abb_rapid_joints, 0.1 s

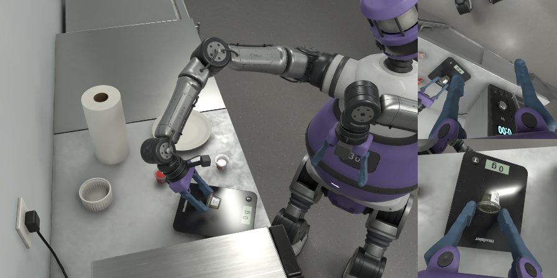R joints -65 140 41 63 -22 81 -109, 560 -313 51, -19 55 -82, 94 34 1, 45. L joints 127 7 -96 75 -54 98 -111, 445 -10 259, 0 0 -100, 0 100 0, 100. Torso joints 179. Camera 1167 77 1050, -59 -36 -72, -53 85 0
T_ROB_R: MoveAbsJ [-65.5,140.0,41.2,63.2,-22.0,80.7,-109.2], vmax, fine, tool0;
T_ROB_R: g_MoveTo 45.1;
T_ROB_L: MoveAbsJ [126.9,6.5,-96.3,74.8,-54.1,97.9,-111.3], vmax, fine, tool0;
T_ROB_L: g_MoveTo 100.0;
Set_torso [179.0];

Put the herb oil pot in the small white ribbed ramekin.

T_ROB_R: MoveAbsJ [-61.5,140.5,39.9,66.3,-25.4,79.1,-108.5], vmax, fine, tool0;
T_ROB_R: g_MoveTo 41.9;
